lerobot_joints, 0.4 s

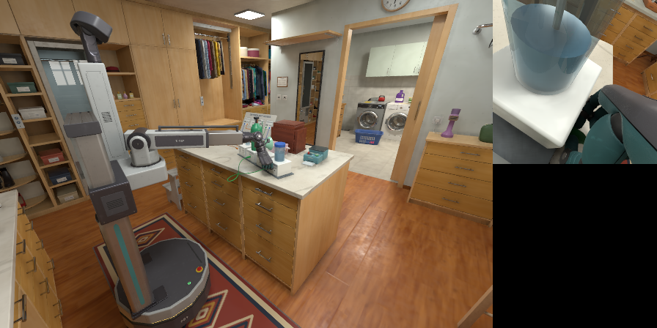R joints 21 85 189 -19 -72 83, 714 -298 917, 20 26 -94, -10 -95 -28, 0, tips 18 34 106, 19 59 103, 7 32 69, -9 29 64, -18 31 57. Torso joints 688. Base. Camera -150 -1196 1475, 56 73 -39, 79 -62 -3
{"j1.pos": 21.3, "j2.pos": 85.1, "j3.pos": 188.8, "j4.pos": -18.6, "j5.pos": -72.4, "j6.pos": 83.0, "grip.pos": 0, "thumb_x.pos": 18.2, "thumb_y.pos": 33.8, "thumb_z.pos": 105.8, "index_x.pos": 19.1, "index_y.pos": 59.1, "index_z.pos": 103.4, "middle_x.pos": 6.9, "middle_y.pos": 31.9, "middle_z.pos": 69.5, "ring_x.pos": -8.5, "ring_y.pos": 28.9, "ring_z.pos": 64.1, "little_x.pos": -18.3, "little_y.pos": 30.9, "little_z.pos": 56.6, "t1.pos": 688.0, "forward.pos": 0.0, "left.pos": 0.0, "turn_left.pos": 0.0}

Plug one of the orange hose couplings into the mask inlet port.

{"j1.pos": 21.4, "j2.pos": 85.1, "j3.pos": 189.0, "j4.pos": -18.6, "j5.pos": -72.4, "j6.pos": 83.0, "grip.pos": 11, "thumb_x.pos": 17.1, "thumb_y.pos": 26.2, "thumb_z.pos": 104.0, "index_x.pos": 17.5, "index_y.pos": 68.8, "index_z.pos": 105.5, "middle_x.pos": 6.5, "middle_y.pos": 34.7, "middle_z.pos": 83.0, "ring_x.pos": -8.5, "ring_y.pos": 29.4, "ring_z.pos": 71.7, "little_x.pos": -17.9, "little_y.pos": 31.9, "little_z.pos": 67.6, "t1.pos": 688.0, "forward.pos": 0.2, "left.pos": 0.0, "turn_left.pos": 0.0}
